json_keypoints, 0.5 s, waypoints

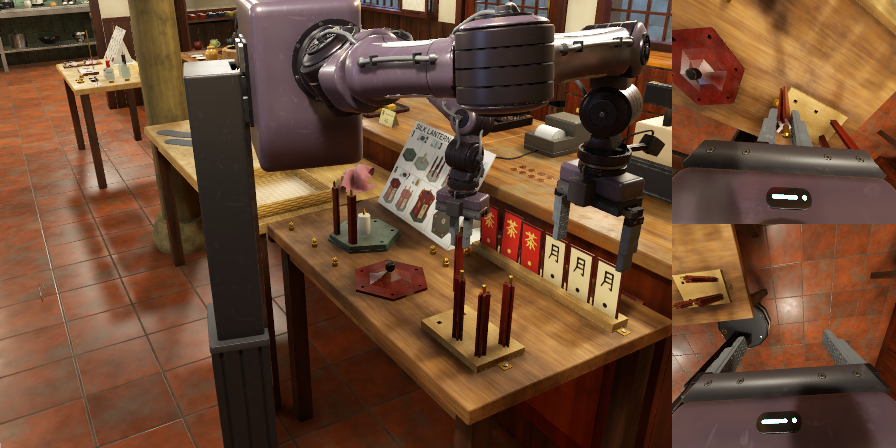R 412 -352 398, 0 0 -100, 25 -97 0, 110. L 416 123 184, 0 -1 -100, 62 -78 1, 19. Base. Camera -123 -1087 826, 18 89 -41, 98 -22 -4
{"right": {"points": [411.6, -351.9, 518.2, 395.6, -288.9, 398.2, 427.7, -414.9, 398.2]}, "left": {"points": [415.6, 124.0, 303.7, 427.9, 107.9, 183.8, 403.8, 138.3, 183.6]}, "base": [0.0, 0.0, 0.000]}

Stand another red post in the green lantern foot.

{"right": {"points": [411.5, -351.5, 518.1, 395.4, -288.6, 398.1, 427.5, -414.6, 398.2]}, "left": {"points": [395.7, 292.5, 305.1, 409.3, 287.4, 185.1, 381.8, 295.9, 185.1]}, "base": [0.0, -0.1, 0.000]}
